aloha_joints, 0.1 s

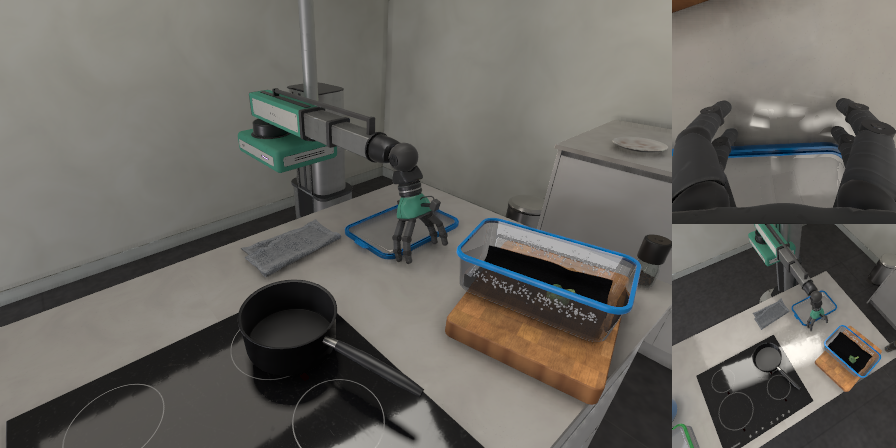R joints -88 126 156 0 -69 90, 72 849 923, 1 36 -93, 100 -2 0, 118, tips 19 -67 147, 18 67 147, -18 67 147, -18 -67 147. Torso joints 823. Camera 752 1405 1495, -51 -70 -50, -80 60 -3
[-1.543, 0.126, 0.156, 0.004, -1.205, 1.562, 0.93, 0.019, -0.067, 0.147, 0.018, 0.067, 0.147, -0.018, 0.067, 0.147, -0.018, -0.067, 0.147, 0.823]

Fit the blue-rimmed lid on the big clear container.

[-1.575, 0.122, 0.151, 0.001, -1.198, 1.574, 0.94, 0.019, -0.067, 0.147, 0.018, 0.067, 0.147, -0.018, 0.067, 0.147, -0.018, -0.067, 0.147, 0.823]
